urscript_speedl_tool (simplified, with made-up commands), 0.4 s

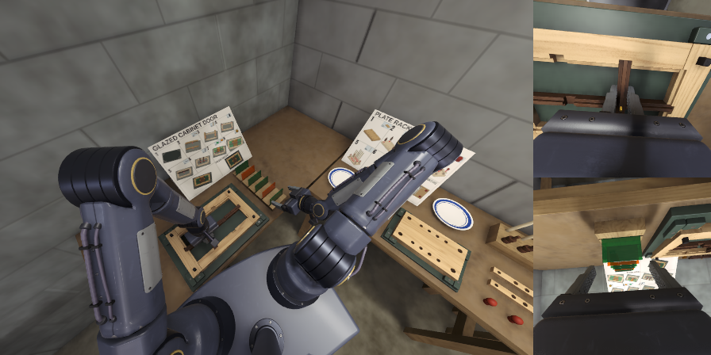R 70 683 392, -58 57 58, -71 0 -71, 98. L -242 753 227, -1 100 0, -71 -1 -70, 17. Base. Camera 767, 0 81 58, 100 0 0

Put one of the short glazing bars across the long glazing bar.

right: speedl(in_tool([0.000, 0.000, 0.000, 0.00, 0.00, 0.00]), a=5)
right: rq_move(28)
left: speedl(in_tool([0.000, 0.000, 0.002, 0.00, 0.00, 0.00]), a=5)
left: rq_move(189)
set_base([0.000, 0.000, 0.000])
